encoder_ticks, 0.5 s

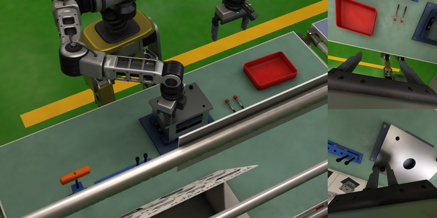R joints 100 25 -97 75 -80 90 -162, 527 -127 1069, 0 0 -100, -52 86 0, 22. L joints 120 57 -104 117 -70 93 -127, 371 224 1131, 0 0 -100, -11 -99 0, 110. Torso joints 476. Base. Camera 1295 -699 2374, -49 35 -80, 56 83 2
3188,2338,941,2904,1133,3067,205,22,3419,2694,868,3382,1252,3109,602,110,476,0,0,2048

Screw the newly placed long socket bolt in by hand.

3194,2338,931,2905,1140,3062,567,0,3419,2693,868,3382,1252,3109,603,110,476,0,0,2048
